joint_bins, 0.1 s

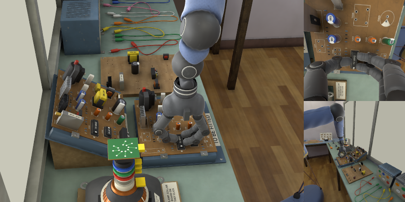R joints 110 0 -121 103 -57 13 -5, 650 159 803, 0 0 -100, -96 -27 0, 11, tips 0 -18 159, 15 15 160, -15 15 160. Torso joints 604. Base. Camera 623 946 1591, 11 -76 -64, -99 -16 3

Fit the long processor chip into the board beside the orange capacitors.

128 128 128 128 128 128 128 24 128 128 128 128 128 128 128 128 128 128 128 128 128
